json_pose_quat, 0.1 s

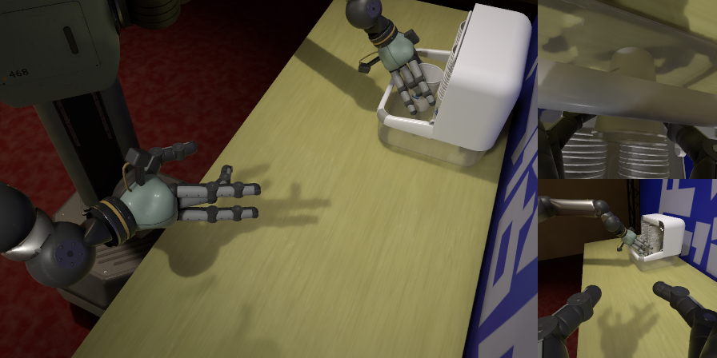R 549 227 271, -49 86 -14, 87 50 0, 54, tips 0 -37 145, 23 103 129, 0 35 147, -23 103 129. L 299 799 75, 35 60 -72, -87 50 0, 64, tips 0 44 145, 23 -97 135, 0 -37 146, -23 -94 136. Camera 1015 163 781, -61 21 -77, 34 94 -1
{"right": {"position": [0.549, 0.227, 0.271], "rotation": [0.566, -0.378, -0.655, -0.328], "gripper": 0.054, "thumb": [0.000, -0.037, 0.145], "index": [0.023, 0.103, 0.129], "middle": [0.000, 0.035, 0.147], "ring": [-0.023, 0.103, 0.129]}, "left": {"position": [0.299, 0.799, 0.075], "rotation": [0.326, -0.464, 0.802, 0.186], "gripper": 0.064, "thumb": [0.000, 0.044, 0.145], "index": [0.023, -0.097, 0.135], "middle": [0.000, -0.037, 0.146], "ring": [-0.023, -0.094, 0.136]}}

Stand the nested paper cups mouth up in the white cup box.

{"right": {"index": [0.023, 0.102, 0.128], "ring": [-0.023, 0.102, 0.128]}, "left": {"gripper": 0.080, "thumb": [0.000, 0.051, 0.145], "index": [0.023, -0.100, 0.132], "middle": [0.000, -0.047, 0.146], "ring": [-0.023, -0.098, 0.133]}}
